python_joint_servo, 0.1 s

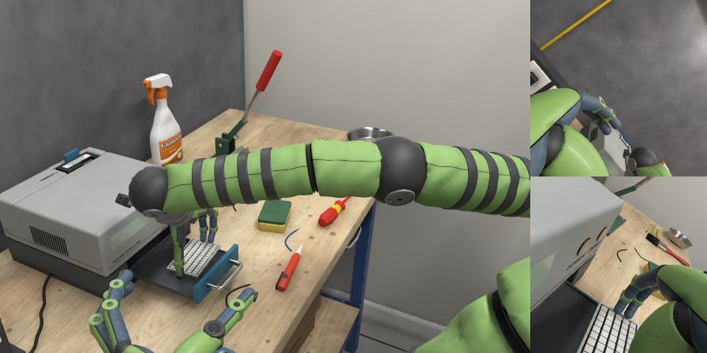R joints -44 84 -45 36 -11 92 111, 730 44 52, 1 -7 -100, 10 -99 7, 94, tips 15 -13 145, 23 95 144, 6 97 143. L joints 45 3 2 131 95 72 -63, 504 351 297, 37 -93 1, -93 -37 -3, 118, tips 15 27 141, 23 -110 144, 6 -110 144. Torso joints 479. Camera 237 673 671, 41 -77 -49, -89 -46 0
right.servo_j([-0.762, 1.462, -0.778, 0.620, -0.184, 1.611, 1.940])
right.gripper.move(0.094)
right.move_thumb(0.015, -0.013, 0.145)
right.move_index(0.023, 0.095, 0.144)
right.move_middle(0.006, 0.097, 0.143)
left.servo_j([0.786, 0.060, 0.034, 2.288, 1.659, 1.253, -1.092])
left.gripper.move(0.118)
left.move_thumb(0.015, 0.027, 0.141)
left.move_index(0.023, -0.110, 0.144)
left.move_middle(0.006, -0.110, 0.144)
torso.move(0.479)

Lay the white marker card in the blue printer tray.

right.servo_j([-0.766, 1.471, -0.760, 0.607, -0.175, 1.595, 1.928])
right.gripper.move(0.080)
right.move_thumb(0.015, -0.009, 0.146)
right.move_index(0.023, 0.093, 0.144)
right.move_middle(0.006, 0.094, 0.143)
